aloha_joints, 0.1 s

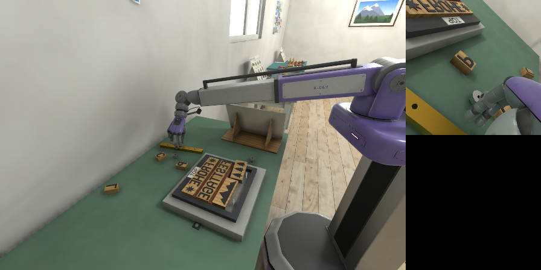R joints 13 79 311 37 -83 -100, 808 -64 35, -1 0 -100, 17 99 0, 41, tips 15 18 122, 24 74 123, 6 75 123, -9 31 78, -18 33 70. Torso joints 714. Base. Camera 591 738 536, 11 -87 -48, -99 -12 -1
[0.231, 1.370, 0.311, 0.650, -1.451, -1.738, 0.44, 0.015, 0.018, 0.122, 0.024, 0.074, 0.123, 0.006, 0.075, 0.123, -0.009, 0.031, 0.078, -0.018, 0.033, 0.070, 0.714, 0.000, 0.000, 0.000]

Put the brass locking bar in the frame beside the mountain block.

[0.230, 1.356, 0.314, 0.653, -1.437, -1.747, 0.38, 0.015, 0.021, 0.122, 0.024, 0.069, 0.123, 0.006, 0.071, 0.123, -0.009, 0.031, 0.078, -0.018, 0.033, 0.071, 0.714, 0.000, 0.000, 0.000]
